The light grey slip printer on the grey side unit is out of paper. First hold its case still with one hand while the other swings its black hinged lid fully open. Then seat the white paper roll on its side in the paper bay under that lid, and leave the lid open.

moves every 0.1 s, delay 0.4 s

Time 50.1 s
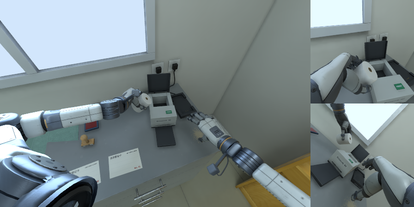C548 R543626325479581554457443570093t515493624i521601625m504601625r488601621l472601604e598587226 L484618359551582527524517404060t515493625i521418625m504417625r487418621l473411609e406570289

L532505521499500519500
L532506521498500518500
L531507520498501517500
L529508519499501517500t499471496
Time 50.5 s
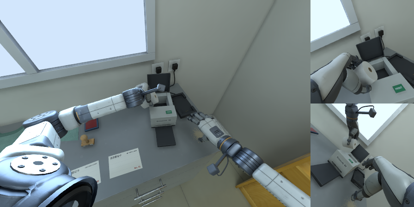C548 R543626325479581554457443570093t515493624i521601625m504601625r488601621l472601604e598587226 L495619365526593524518520404060t516493625i521418625m504417625r487418621l473411609e421581299

L523512515499500516500
L515515511499500512500
R500500500 L507514506500500508500
L502511503501500505500
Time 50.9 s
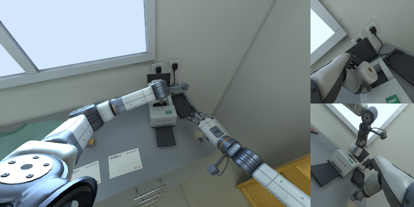C548 R543626325479581554457443570093t515493624i521601625m504601625r488601621l472601604e598587226 L507622374499598522511522403060t516493625i521418625m504417625r487418621l473411609e445585309

L500506501
hold
hold
hold
